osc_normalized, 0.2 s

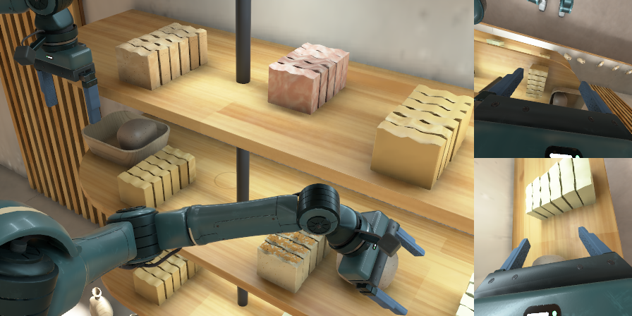R 530 -528 1035, 39 -63 -67, -90 -10 -43, 96. L 406 96 1222, 0 0 -100, 0 100 0, 110. Camera -114 -639 1653, 69 48 -54, 57 -82 0

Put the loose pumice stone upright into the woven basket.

[0.011, 0.022, -0.010, -0.001, 0.033, 0.016, -0.75, 0.000, 0.000, 0.000, 0.000, 0.000, 0.000, -1.00]
